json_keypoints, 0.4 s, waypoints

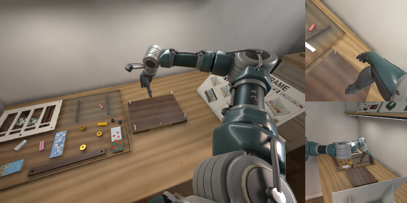R 535 -339 125, -22 6 -97, 94 -26 -23, 96, tips 15 -12 123, 21 106 124, 4 106 125, -13 107 122, -28 103 103. Base. Head -38 46. Camera 116 -55 564, 55 -42 -72, -61 -79 0
{"arm": {"points": [561.4, -346.5, 242.1, 480.6, -324.3, 138.4, 589.6, -354.1, 112.1], "thumb": [15.1, -12.2, 122.8], "index": [21.4, 106.3, 123.7], "middle": [4.2, 105.8, 124.9], "ring": [-12.5, 107.1, 121.9], "little": [-27.6, 103.4, 102.8]}, "base": [0.0, 0.0, 0.000], "head": [-0.662, 0.804]}

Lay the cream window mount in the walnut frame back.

{"arm": {"points": [599.8, -207.3, 260.5, 525.3, -222.6, 151.0, 637.4, -199.0, 132.9], "thumb": [15.5, -11.9, 123.0], "middle": [4.2, 105.7, 124.9], "ring": [-12.5, 106.3, 121.9], "little": [-27.9, 105.0, 102.5]}, "base": [0.0, 0.0, 0.001]}
